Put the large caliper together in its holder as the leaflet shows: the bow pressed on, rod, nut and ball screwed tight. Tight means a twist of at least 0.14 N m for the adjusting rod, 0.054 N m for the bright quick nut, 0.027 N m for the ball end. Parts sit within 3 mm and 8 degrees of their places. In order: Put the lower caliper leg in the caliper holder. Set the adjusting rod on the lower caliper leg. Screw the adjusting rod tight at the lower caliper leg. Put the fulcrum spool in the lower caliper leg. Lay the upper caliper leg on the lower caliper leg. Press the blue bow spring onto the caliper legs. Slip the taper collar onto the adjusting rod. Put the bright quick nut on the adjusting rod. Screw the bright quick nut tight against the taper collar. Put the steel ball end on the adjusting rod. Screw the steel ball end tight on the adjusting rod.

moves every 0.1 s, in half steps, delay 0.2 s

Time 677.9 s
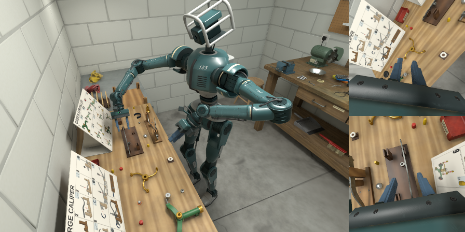C536 R415700487519585450407501464050e433631580 L496662419430570487541555573023e607612410

L577478439569440507500
L568482454558450505500
L550490469540464503500
L533494480526476500500
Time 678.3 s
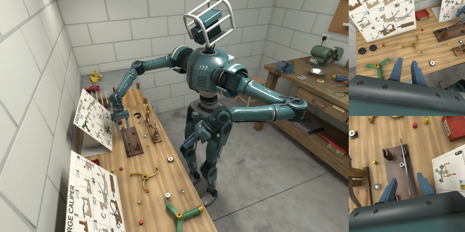C536 R414701487519585450407500464050e433632579 L512657406430571491500512599023e625618420

L515498490513488499500
hold
hold
hold
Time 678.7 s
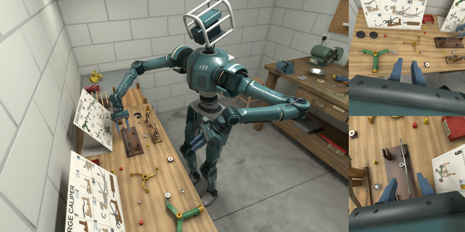C536 R414701487519585450407500464050e433632580 L517656403431572492488500599023e628619423

R504518494500500500475
R506536489
R510552483
R508552482501502502500 L500500500
R507546486
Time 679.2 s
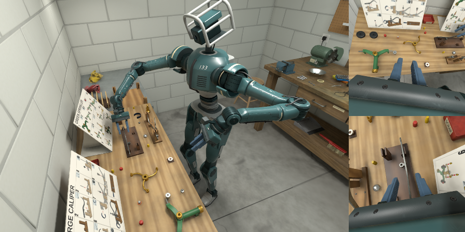C536 R415705485520585450407500464033e433635577 L517656403431572492488500599023e628619423

R504536490
R503528492
R503524492
R502514495
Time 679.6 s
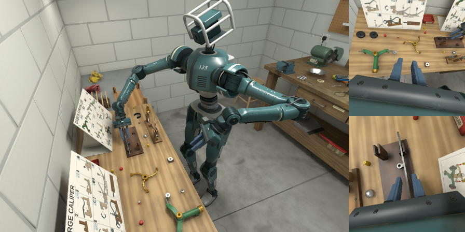C536 R417714482519585451407500464025e434639573 L517656403431572492489500599023e628619423

hold
R498500501
hold
R498500501500500500475
R500500500
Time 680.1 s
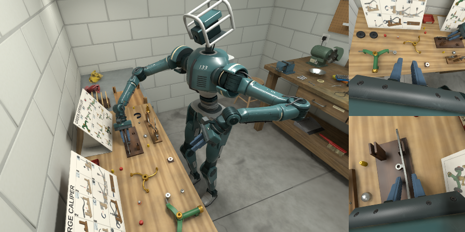C536 R417717482519585450406500465025e435640572 L517656403431572492489500599023e628619423

hold
hold
hold
hold
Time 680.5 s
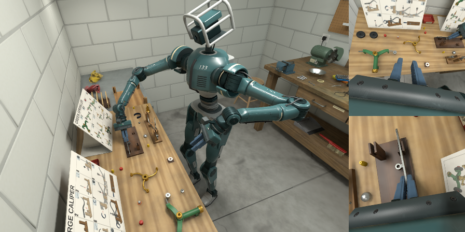C536 R417717482519585450406500465005e435640572 L517656403431572492489500599023e628619423

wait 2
R500498500
R500488500
R500474500
R500460500e490472508
R504450500
R511432506
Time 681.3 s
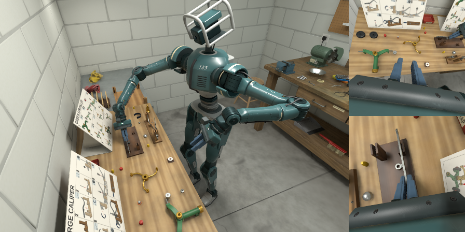C536 R417714482518585451406500465004e434637573 L517656403431572492489500599023e628619423

R522416513
R542404524
R562402536
R579412546
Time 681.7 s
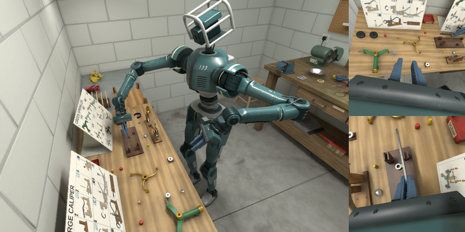C536 R422696484518585451406499465004e432628581 L517656403431572492489500599023e628620423

R590424553
R600444557
R602460556499498498500e519478564
R594482553e519488553
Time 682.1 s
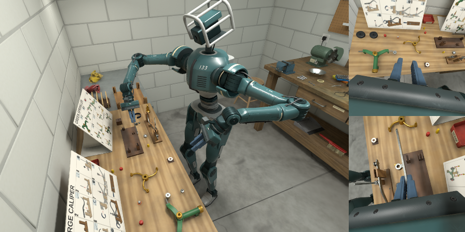C536 R437682493518585450406499465004e434620596 L517656403431572492489500599023e628620423

R578498544e516494541
R556508532
R537510522
R519506510
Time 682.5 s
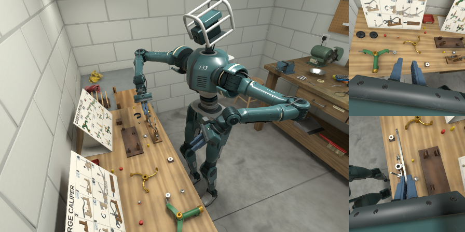C536 R455679504518585450407499464004e437618605 L517656403431572492489500599023e628619423

R508502503
hold
hold
hold
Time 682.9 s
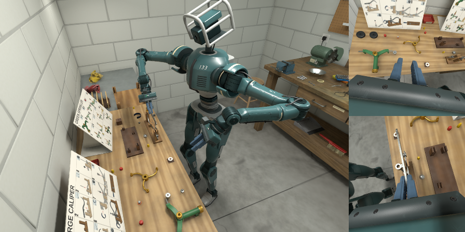C536 R458680506519585451407499464004e438618606 L517656403431572492489500599023e628619423

R500502500
R500506500
R500508500502500499500
R500506500
R500508500
R500510500
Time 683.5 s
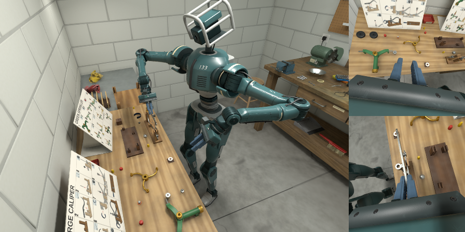C536 R458681506519585451407500464004e438619605 L517656403431572492489500599023e628619423

R501510502
R501508502
R500508500
R500510500
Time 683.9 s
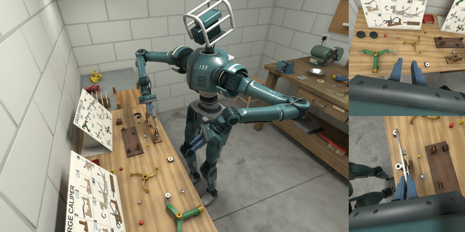C536 R458683506519585451407500464004e438620605 L517656403431572492489500599023e628619423

hold
hold
hold
R500516500
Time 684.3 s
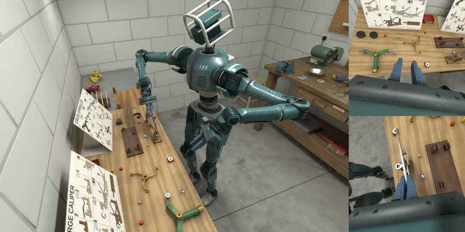C536 R458685506519585451407500464004e438620605 L517656403431572492489500599023e628619423

R500534500
R500550500
R501554502
R501548502
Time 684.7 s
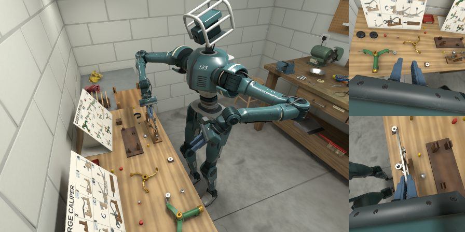C536 R458692506519585451407500464004e437623604 L517656403431572492489500599023e628619423

R501534502
R501516502
hold
hold
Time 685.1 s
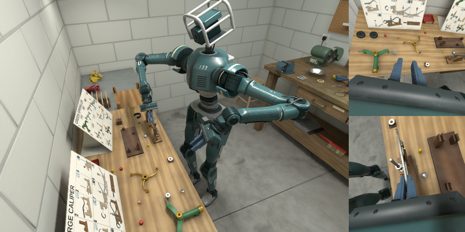C536 R458698506519585451407500464004e437626602 L517656403431572492489500599023e628619423

hold
R500502500
R499508498
R499512498e496498491
R499510498 Le498508501
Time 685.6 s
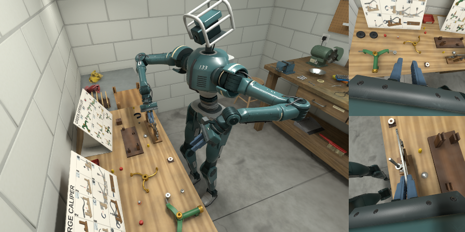C536 R458699506519585451407500464004e437626602 L517656403431572492489500599023e628619423

R500510500
R501512502
R500512500
R500510500
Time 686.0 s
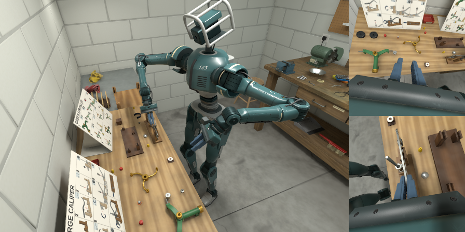C536 R458702506519585451407500464004e437626601 L517656403431572492489500599023e628620423

R500510500
R500510500
R500508500
hold
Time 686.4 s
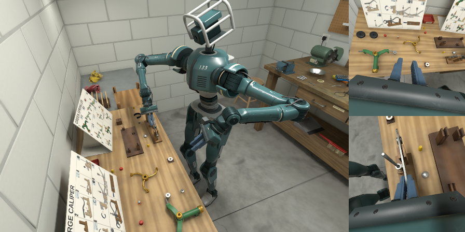C536 R458704505519585451407500464004e437627600 L517656403431572492489500599023e628620423

hold
hold
R500502500500500500516
R500498500
R498488505
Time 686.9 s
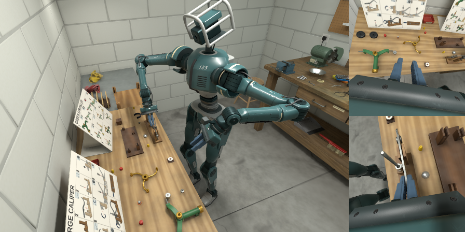C536 R458704505519585451407500464004e437628600 L517656403431572492489500599023e628620423

R496476510
R494466513
R496462512
R496464510
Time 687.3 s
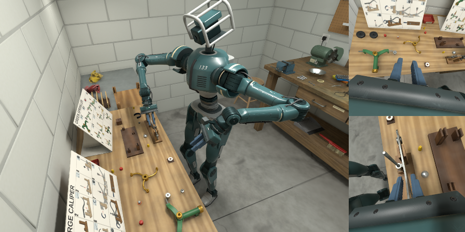C536 R458701507519585451407500464020e437626603 L517656403431572492489500599023e628620423

R497474508
R497486503
hold
R500500500
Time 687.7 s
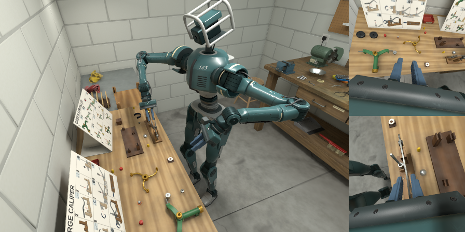C536 R457695509519585451407500464020e439623607 L517656403431572492489500599023e628620423

hold
R501498502501502497500
R495488509506512493500
R488476518513526489530
R482462531521546483500
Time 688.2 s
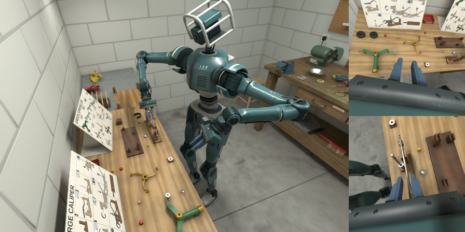C536 R457694509519585451406501465020e439623607 L517656403431572492489500599023e628620423

R476452542528562478500
R471448552535576475500e511470523
R467452558537588474500e511468523
R467462563538596476500e513478523
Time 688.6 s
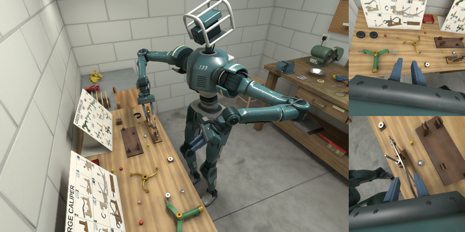C536 R452686516515590459401517502044e441618612 L517656403431572492489500599023e628620423

R465474563538600481500
R466488565535602486500
R465502563533602491500
R466516565531604496500
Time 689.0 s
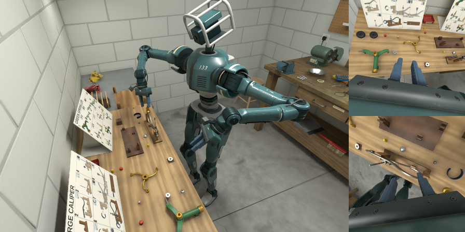C536 R446679529507597477430522568050e444615617 L517656403431572492489500599023e628620423

R465528563528604500500
R466542565526604505500
R466554565525606509500e499504503
R468568565523604515500
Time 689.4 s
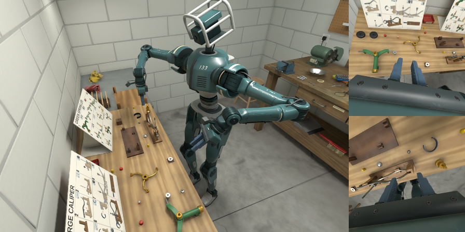C536 R438682542499600495496505600050e446616619 L517656403431572492489500599023e628620423

R468574560519598520500
R475576555515586522500
R479568545512570519500
R484552530508550514500
